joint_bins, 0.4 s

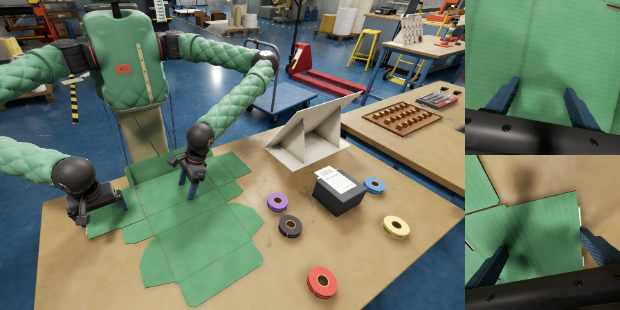R joints 87 46 -94 93 96 -89 47, 805 -261 17, -18 4 -98, 0 -100 -4, 110. L joints 90 31 -100 94 99 -62 -29, 822 -1 17, 1 -34 -94, -100 -3 0, 70. Torso joints 561. Base. Camera 1384 -136 611, -68 39 -62, 49 87 1

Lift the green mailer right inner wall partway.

124 135 137 126 150 133 88 255 128 128 128 128 128 128 128 162 127 128 128 128
